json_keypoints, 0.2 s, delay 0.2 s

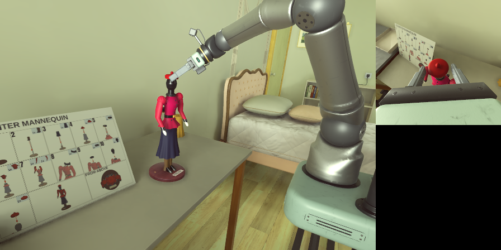R 594 98 394, 68 39 -63, 49 -87 0, 65. Base. Camera 82 854 487, 48 -83 -29, -85 -52 7
{"arm": {"points": [513.2, 51.6, 468.9, 573.6, 134.6, 393.8, 615.3, 61.0, 393.7]}, "base": [0.0, 0.0, 0.000]}

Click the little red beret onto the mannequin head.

{"arm": {"points": [456.5, 21.5, 496.0, 516.9, 104.6, 420.8, 558.6, 30.9, 420.6]}, "base": [0.1, -0.1, 0.000]}
